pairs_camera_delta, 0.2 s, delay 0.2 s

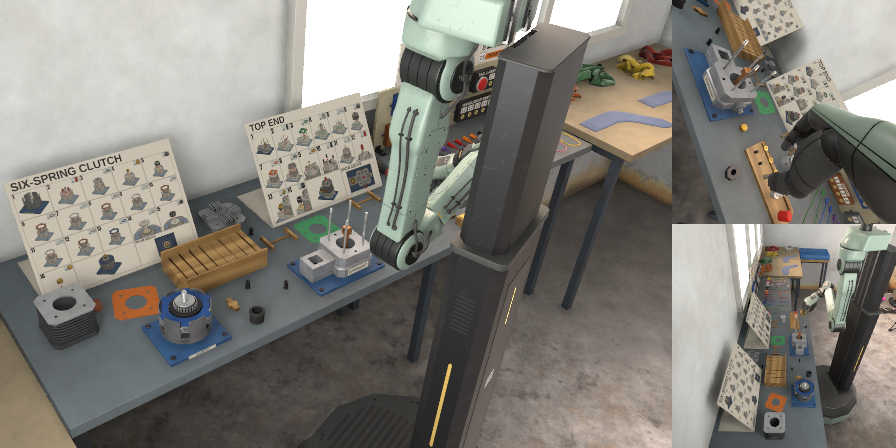R 245 -65 1880, -2 61 79, -92 -33 23, 26, tips 19 25 149, 20 87 151, 8 52 90, -13 48 80. Base. Camera 1178, 8 -81 -58

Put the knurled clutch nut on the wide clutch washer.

position x=-6 y=+72 z=+51 rotation rx=-14.7 ry=-3.3 rz=+2.7 grip=-1 thumb thumb_x=+0 thumb_y=+0 thumb_z=+0 index index_x=+0 index_y=+0 index_z=+0 middle middle_x=+0 middle_y=+0 middle_z=+0 ring ring_x=+1 ring_y=+0 ring_z=+0 | base forward=+0 left=+0 turn_left=+0.0
